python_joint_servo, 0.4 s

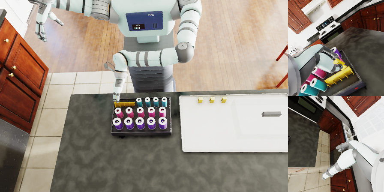R joints 150 100 -93 114 -143 149 -171, 327 -358 465, 0 0 -100, 83 -56 0, 81, tips 13 -10 103, 18 89 104, 3 90 105. L joints 95 13 -82 94 68 -97 144, 464 -159 129, 20 -26 -95, -98 -6 -19, 13, tips 12 -27 104, 17 -52 105, 3 -52 105. Torso joints 303. Base. Camera 952 82 1046, -47 -9 -88, -2 100 -10
right.servo_j([2.624, 1.743, -1.619, 1.990, -2.492, 2.602, -2.978])
right.gripper.move(0.081)
right.move_thumb(0.013, -0.010, 0.103)
right.move_index(0.018, 0.089, 0.104)
right.move_middle(0.003, 0.090, 0.105)
left.servo_j([1.664, 0.233, -1.432, 1.638, 1.194, -1.700, 2.521])
left.gripper.move(0.013)
left.move_thumb(0.012, -0.027, 0.104)
left.move_index(0.017, -0.052, 0.105)
left.move_middle(0.003, -0.052, 0.105)
torso.move(0.303)
base.move(0.000, 0.000, 0.000)

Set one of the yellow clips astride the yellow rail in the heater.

right.servo_j([2.623, 1.745, -1.619, 1.990, -2.492, 2.601, -2.979])
left.servo_j([1.656, 0.234, -1.436, 1.638, 1.179, -1.692, 2.522])
left.gripper.move(0.000)
left.move_thumb(0.013, -0.038, 0.101)
left.move_index(0.017, -0.044, 0.102)
left.move_middle(0.003, -0.049, 0.104)
